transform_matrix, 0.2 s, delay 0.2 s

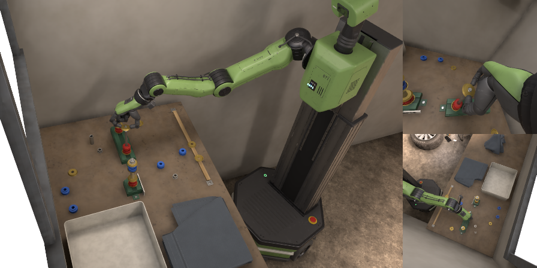R 740 -362 966, 10 15 -98, 76 -65 -2, 16, tips 17 25 107, 17 67 107, 6 44 68, -10 41 60. Base. Camera 1287 566 2109, -49 -48 -73, -77 63 11
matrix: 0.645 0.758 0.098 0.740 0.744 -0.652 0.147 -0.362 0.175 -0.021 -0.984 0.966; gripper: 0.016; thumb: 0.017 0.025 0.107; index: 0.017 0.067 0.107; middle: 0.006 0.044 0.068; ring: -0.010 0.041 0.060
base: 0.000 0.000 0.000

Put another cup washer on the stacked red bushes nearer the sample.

matrix: 0.736 0.639 0.226 0.741 0.602 -0.769 0.215 -0.361 0.311 -0.022 -0.950 0.940; gripper: 0.001; thumb: 0.017 0.027 0.106; index: 0.018 0.063 0.106; middle: 0.006 0.044 0.067
